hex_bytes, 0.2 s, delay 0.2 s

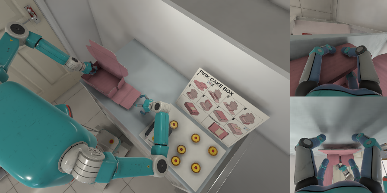R -19 995 399, -53 75 40, -85 -47 -24, 80, tips 0 -46 124, 47 0 123, 0 47 123, -47 0 124. L -360 1004 671, 37 85 39, -22 -33 92, 11, tips 0 18 121, 18 0 122, 0 -6 122, -6 0 121. Base. Camera 1886, 0 91 42, 100 0 0

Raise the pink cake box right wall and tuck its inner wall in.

7C97DF8117E68197DC5DD80080080080080080080080080080080080080C81C7F487875777BFFF800800800800800800800800800800800800800800800
